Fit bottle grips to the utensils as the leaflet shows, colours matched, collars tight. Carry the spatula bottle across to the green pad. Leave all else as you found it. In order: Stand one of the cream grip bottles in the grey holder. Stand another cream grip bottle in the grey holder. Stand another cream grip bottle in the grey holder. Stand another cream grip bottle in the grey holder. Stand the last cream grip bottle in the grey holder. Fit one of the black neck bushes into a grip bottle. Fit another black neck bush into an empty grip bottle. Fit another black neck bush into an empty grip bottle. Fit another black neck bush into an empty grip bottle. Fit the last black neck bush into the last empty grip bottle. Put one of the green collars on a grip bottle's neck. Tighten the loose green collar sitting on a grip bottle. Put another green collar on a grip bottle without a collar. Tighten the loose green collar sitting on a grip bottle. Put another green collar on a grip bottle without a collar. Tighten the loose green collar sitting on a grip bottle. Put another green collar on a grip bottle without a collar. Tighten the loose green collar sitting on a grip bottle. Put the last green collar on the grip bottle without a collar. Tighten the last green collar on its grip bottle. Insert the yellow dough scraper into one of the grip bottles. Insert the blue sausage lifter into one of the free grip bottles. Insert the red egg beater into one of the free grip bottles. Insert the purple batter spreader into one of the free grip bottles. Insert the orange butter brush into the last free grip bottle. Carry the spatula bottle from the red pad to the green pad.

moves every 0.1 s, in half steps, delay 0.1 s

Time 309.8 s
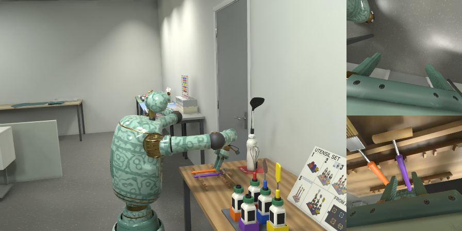C509 R560659706459591492517500401036e553599645 L458634876499600500484500599110e505595824

R502542499
R499528498
R497514499500500500464
hold
R499498498
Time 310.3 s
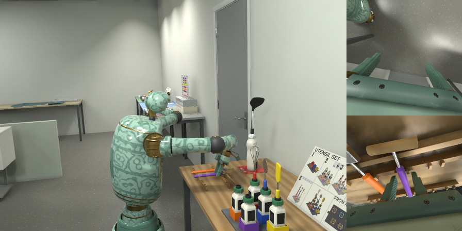C509 R560667706459591492517499402015e553603646 L458634876499600500484500599110e505595824

hold
hold
hold
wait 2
R498476501
R498452497502500499500
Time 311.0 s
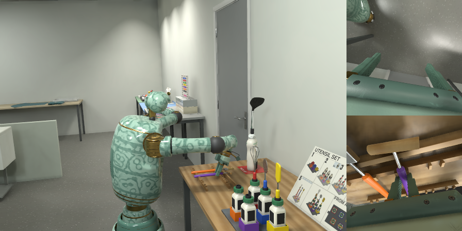C509 R560666706459591492517500401015e553602645 L458634876499600500484500599110e505595824

R499438473502500495500
R500440447501500490500
R503440423504500482500
R502442409504500475500
R502444401506500469500
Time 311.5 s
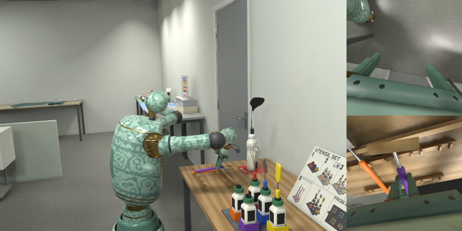C509 R560652694469595495517500401015e550591627 L458634876499600500484500599110e505595824

R504446397505500468500
R504446397504500466500
R505448399504500466500
R504448397504500466500
R504448397505500468500
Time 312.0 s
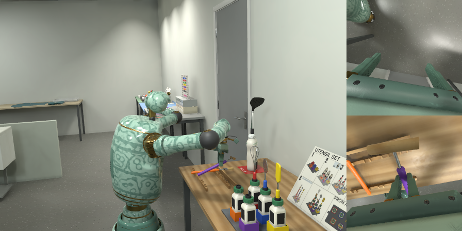C509 R562637665502600501517500401015e534584597 L458634876499600500484500599110e505595824

R504448397505500468500
R506448396504500466500
R505448394504500466500
R505448394504500466500
R504448392504502466500
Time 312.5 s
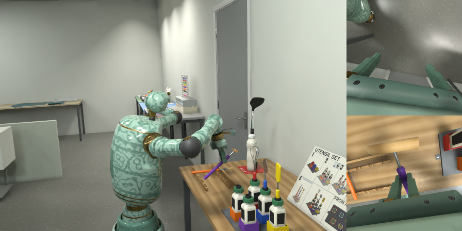C509 R563623638532595506518500402015e508590576 L458634876499600500484500599110e505595824

R503448395504502466500
R503448395506500465500
R505448394506500465500
R504448392506502465500
R502450393505502468500e429558496
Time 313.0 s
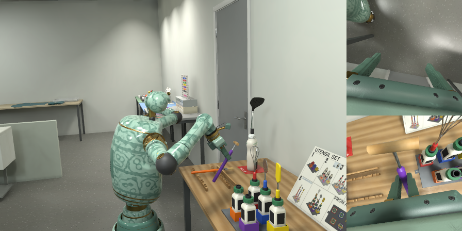C509 R565611614557581511518501402015e483605568 L458634876499600500484500599110e505595824

R502450393504500466500e442554503
R502450393506500465500e448552506
R501452392506502465500e461546508
R501456394505502468500
R503462402504502470500
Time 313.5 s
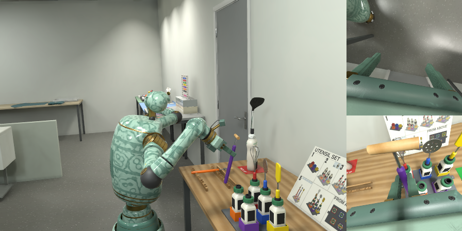C509 R565597583581558514517500402015e471617569 L458634876499600500484500599110e505595824

R500470413505500472500
R500486434503500477500e476518506
R500500454502502483500e481516506
R499504478
hold
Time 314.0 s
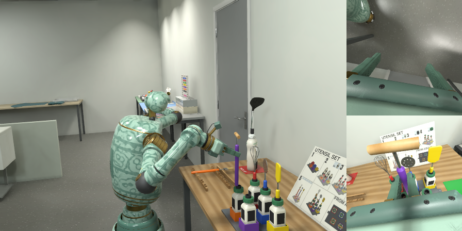C509 R566594568589542515517500401015e466622571 L458634876499600500484500599110e505595824

R500500500
hold
hold
hold
R498498501
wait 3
R512502480
R524504457
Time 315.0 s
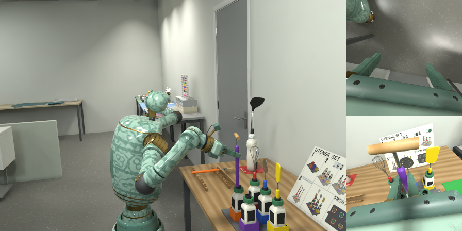C509 R566594567589542515517500401015e467621571 L458634876499600500484500599110e505595824

R531506441
R532508439
R523514455e521494497
R513520474
R503520489
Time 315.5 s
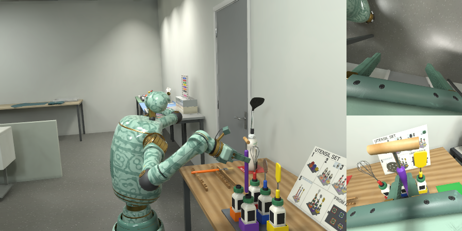C509 R574598554589542516517500401015e472618569 L458634876499600500484500599110e505595824

R500514496
R498508501
hold
hold
hold
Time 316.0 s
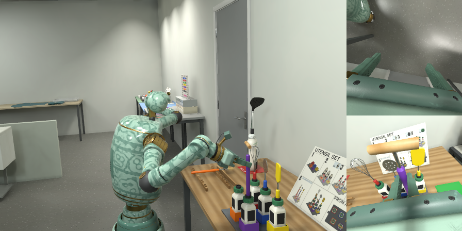C509 R574600554589542515517500401015e471619570 L458634876499600500484500599110e505595824

R500520500
R500542500e477508504
R499560498e472516507
R497568499e475524509
R497572499e479532512
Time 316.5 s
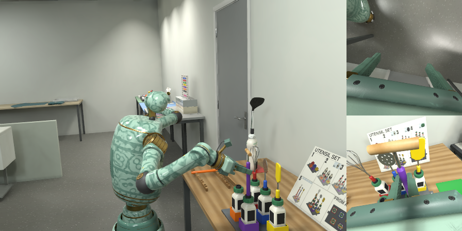C509 R574612553589542515517500401015e466623571 L458634876499600500484500599110e505595824

R498570501e484530512
R498564501e488528511
R500554500
R499538498
R499524498
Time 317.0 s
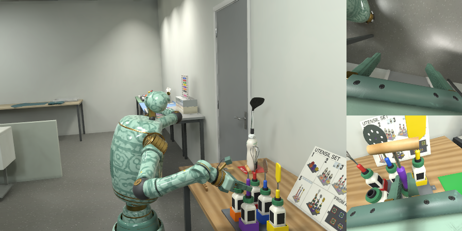C509 R574627554589542515517500401015e463629574 L458634876499600500484500599110e505595824

R498512501
R498504501
hold
hold
R499498498500500500521
hold
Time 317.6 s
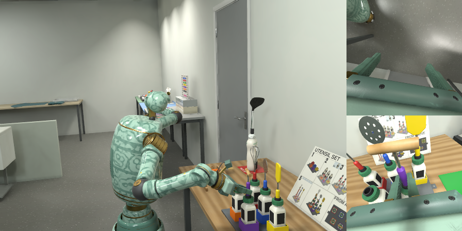C509 R573629554589542515517500401016e463629574 L458634876499600500484500599110e505595824

hold
hold
R487492498
R465480494
R446462494
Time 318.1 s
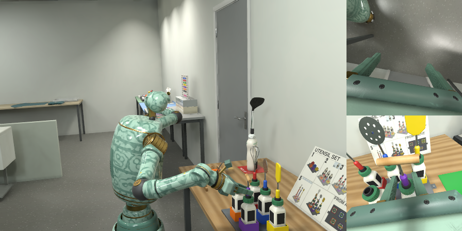C509 R570627553589542515517500401036e460629574 L458634876499600500484500599110e505595824

R439442497e470492503
R445434512499500503500e476490502
R457436533500500504500
R466446558499498507500
R472460582499498510500e478484501
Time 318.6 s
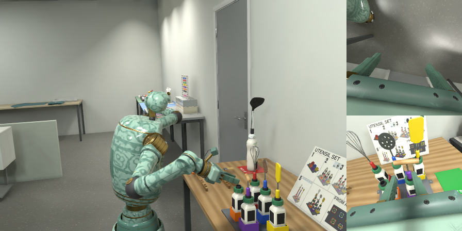C509 R558613557589544515516500401036e453626575 L458634876499600500484500599110e505595824

R480474600499498514500e486484499
R488488610498500517500e495482496
R493498614497500523500e508474489
R494506613496498525500e518464483
R496512612497498527500e537456480
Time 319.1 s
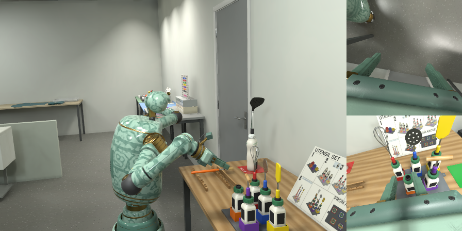C509 R554609583581558513516500401036e453620573 L458634876499600500484500599110e505595824

R499516613496498530500e550452474
R501518612496498530500e570446474
R500522610496498530500e588444481
R501524609496500530500e604444485
R503524608495500528500e619444495
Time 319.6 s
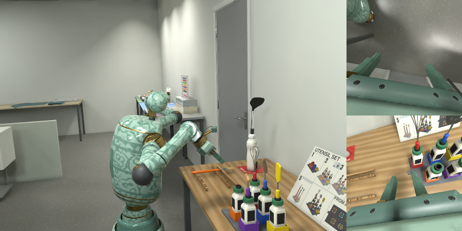C509 R554615615561579510516500401036e473606568 L458634876499600500484500599110e505595824

R504526610495498528500
R502526611496498530500
R503526608496500530500
R502528606496500530500
R502530606496498530500
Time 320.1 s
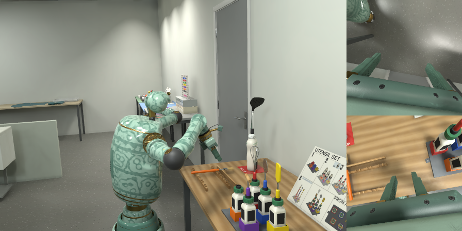C509 R555621641541591506516499401036e509593576 L458634876499600500484500599110e505595824

R502528606496498530500e618466581
R502528606497500527500
R502528606497500527500
R502530606498500529500
R504530605498498529500
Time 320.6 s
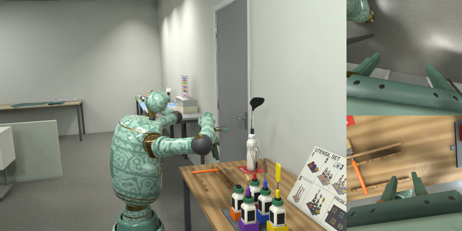C509 R555629669515599502516499401036e537588600 L458634876499600500484500599110e505595824

R504532605498498529500
R503534604497500527500
R503536604497500527500
R505538603498500529500
R504540601498500529500
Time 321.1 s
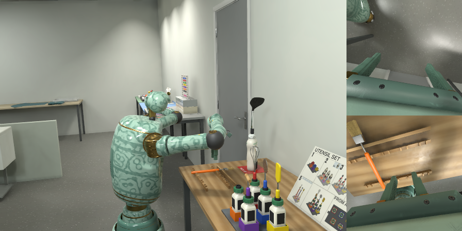C509 R556638696489599497517499401036e551592630 L458634876499600500484500599110e505595824

R505544598497500527500
R503550592497498527500
R504554580499500526500
R504554560500500521500
R503548535501500513500
